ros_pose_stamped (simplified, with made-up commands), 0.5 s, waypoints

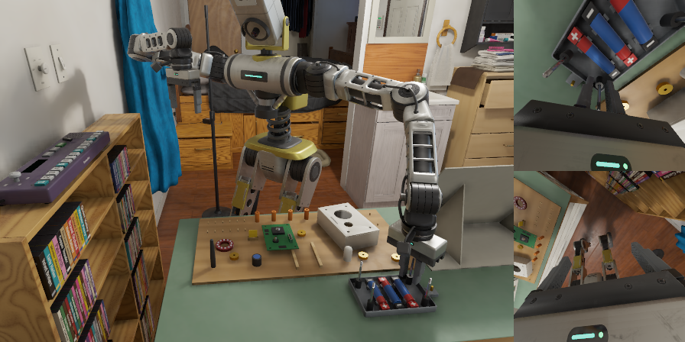R 320 -118 327, 0 0 -100, 0 -100 0, 110. L 307 635 31, -8 3 -100, -26 -97 0, 22. Base. Camera 1013 748 569, -71 -58 -40, -63 78 0
right_pose: {position: {x: 0.3203, y: -0.1183, z: 0.3268}, orientation: {x: -1.000, y: 0.000, z: 0.000, w: 0.000}}
right_gripper: {position: 0.1100}
left_pose: {position: {x: 0.3066, y: 0.6349, z: 0.0310}, orientation: {x: -0.990, y: 0.132, z: 0.043, w: 0.008}}
left_gripper: {position: 0.0224}
base: {forward: 0.0000, left: 0.0000, turn_left: 0.000}

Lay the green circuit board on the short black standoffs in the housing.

left_pose: {position: {x: 0.3064, y: 0.6348, z: 0.0456}, orientation: {x: -0.990, y: 0.132, z: 0.042, w: 0.009}}
left_gripper: {position: 0.0193}
